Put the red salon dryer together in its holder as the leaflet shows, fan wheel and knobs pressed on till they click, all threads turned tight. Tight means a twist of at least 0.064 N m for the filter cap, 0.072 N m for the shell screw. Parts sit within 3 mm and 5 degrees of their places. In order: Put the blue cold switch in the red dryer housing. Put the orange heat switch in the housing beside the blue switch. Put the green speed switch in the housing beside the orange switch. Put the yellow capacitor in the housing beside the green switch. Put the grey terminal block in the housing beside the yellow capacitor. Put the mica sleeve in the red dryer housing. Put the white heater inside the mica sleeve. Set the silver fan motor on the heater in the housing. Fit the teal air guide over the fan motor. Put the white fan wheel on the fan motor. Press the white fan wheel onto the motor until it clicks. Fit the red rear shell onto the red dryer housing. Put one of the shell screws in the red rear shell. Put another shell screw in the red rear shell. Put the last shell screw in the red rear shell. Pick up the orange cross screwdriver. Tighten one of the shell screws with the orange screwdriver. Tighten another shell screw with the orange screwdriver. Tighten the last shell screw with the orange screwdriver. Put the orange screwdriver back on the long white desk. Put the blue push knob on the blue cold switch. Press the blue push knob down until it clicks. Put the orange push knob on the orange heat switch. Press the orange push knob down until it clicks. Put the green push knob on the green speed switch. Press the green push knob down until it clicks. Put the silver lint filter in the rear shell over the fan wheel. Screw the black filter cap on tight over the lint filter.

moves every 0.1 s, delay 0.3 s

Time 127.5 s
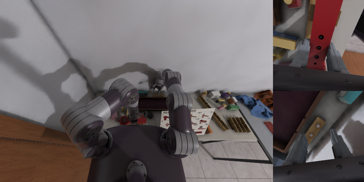C556 R552712389500600500429500571050e550605340 L497702309504600499500499400038e494576308 E500556

hold
hold
R499499500 L498504498503500501500
L498502497505500501500
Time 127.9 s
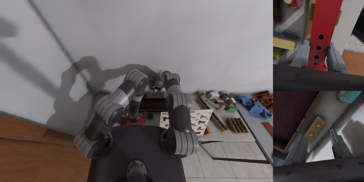C556 R552713389500600500429500571050e550606340 L495705310503600500500500400038e499580317 E500556

L498500496507500500500
L498498495508501500500
L499497496507501500500
L499497497505500500500
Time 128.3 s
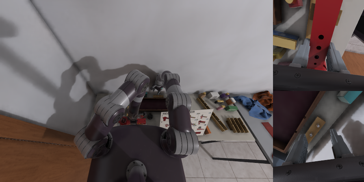C556 R552713389500600500429500571050e550606340 L495705309503600505501505400038e502580314 E500556

L499499498503500500500
L499501499
L500503500
L499503500
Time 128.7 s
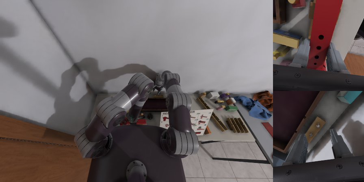C556 R552713389500600500429500571050e550606340 L495704308503599514500514401038e505581311 E500556

L499501500
L499501502
L499501504
L499501504
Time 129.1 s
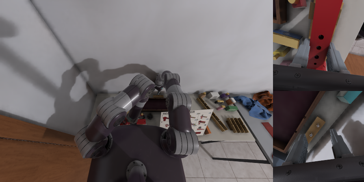C556 R552713389500600500429500571050e550606340 L495705308503599514500514401038e505582311 E500556

hold
L500499501
L500499501498499500500
L500500501495499500500
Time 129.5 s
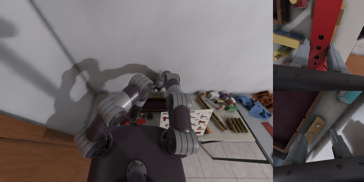C556 R552713389500600500429500571050e550606340 L495706310503599514499514401038e504582313 E500556

L500501500493499499500
L500501500492499500500
L499501500495499500500
L499501499498499500500
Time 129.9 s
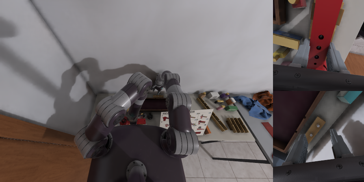C556 R552713389500600500429500571050e550606340 L495706310503600508499508400038e501581315 E500556

L499500499499499500500
hold
hold
hold
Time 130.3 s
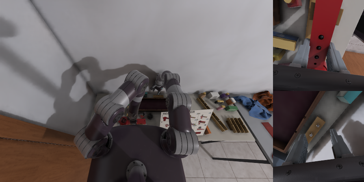C556 R552713389500600500429500571050e550606340 L495707310503600500500500400038e500581317 E500556

L499500499
L500501498
L500502499
L499503499
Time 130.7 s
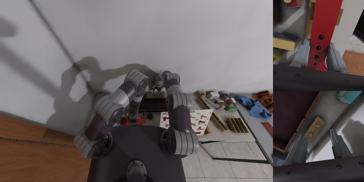C556 R552713389500600500429500571050e550606340 L495707310503600500500500400038e500581317 E500556

hold
L499502499
hold
hold
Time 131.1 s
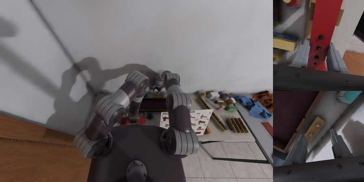C556 R552713389500600500429500571050e550606340 L495707310502600501500501400038e500582317 E500556

L499500499
L499499499499500500500
hold
L499500499
hold
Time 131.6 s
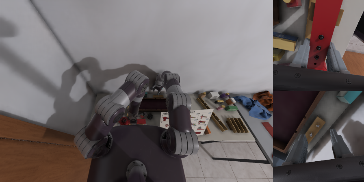C556 R552713389500600500429500571050e550606340 L495707310502600500500500400038e500582317 E500556

L500500499
hold
L501500499
hold
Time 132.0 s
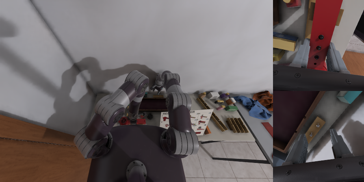C556 R552713389500600500429500571050e550606340 L495707310502600500499500400038e500582317 E500556

hold
L498500499
hold
L498500499
L498500499
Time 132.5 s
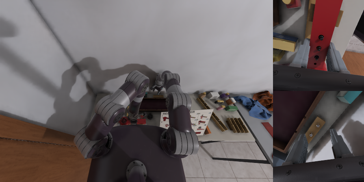C556 R552713389500600500429500571050e550606340 L495707310502600501499501400038e500582317 E500556

L497500499
hold
hold
hold
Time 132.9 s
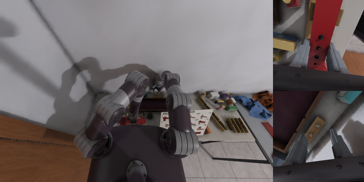C556 R552713389500600500429500571050e550606340 L495707310503600501499501400038e500582317 E500556

hold
L500500499
L501501499
L500502499
